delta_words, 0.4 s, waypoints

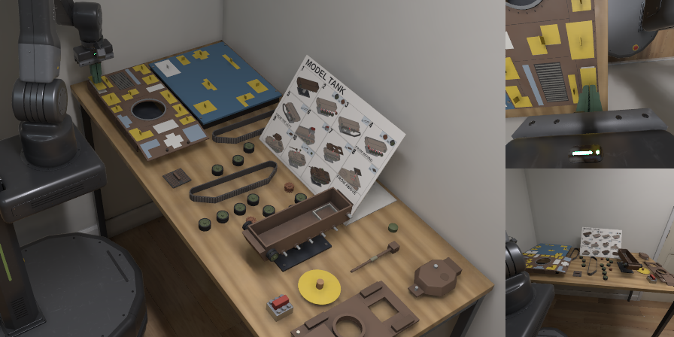R -428 1213 1701, 0 100 0, -83 0 -55, 1. Base. Camera 2102, 4 68 73, 100 -5 0

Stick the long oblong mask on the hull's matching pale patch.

R right 1 down 6 tipaway 0 close 1 B500500500
